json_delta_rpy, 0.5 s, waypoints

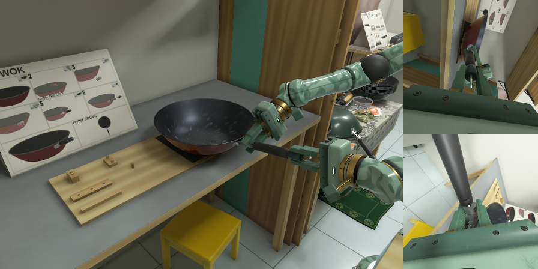R 665 66 91, 53 67 -52, 46 29 84, 23. L 542 145 129, 79 -57 -23, 19 -13 97, 22. Base. Camera 624 791 537, 20 -84 -50, -97 -24 1

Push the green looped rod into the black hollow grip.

{"right": {"position": {"x": 0.0, "y": -0.1, "z": 0.4}, "rotation": {"roll": 0.0, "pitch": 0.0, "yaw": -0.1}, "grip": 0.08}, "left": {"position": {"x": 1.1, "y": 1.2, "z": 1.7}, "rotation": {"roll": 0.0, "pitch": -0.1, "yaw": 0.0}, "grip": 0.00}, "base": {"forward": -0.3, "left": -0.1, "turn_left": 0.0}}
